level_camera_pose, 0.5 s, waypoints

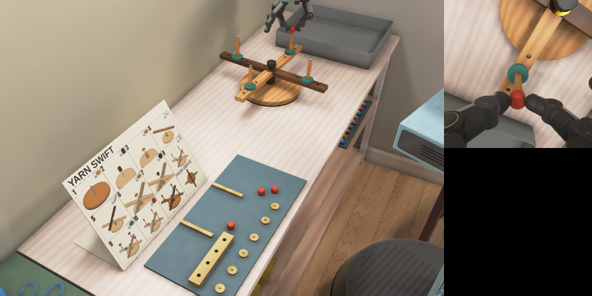R 262 802 1635, 0 100 1, -99 0 13, 17, tips 0 -22 175, 30 95 176, 0 19 177, -30 94 176. Base. Camera 1006, 0 65 76, 100 1 0
R566700659500600501401500513017t500500500i500500500m500500500r500500500 B500500500

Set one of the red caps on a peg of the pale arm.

R565702658500600500401500511003t500507498m500489496
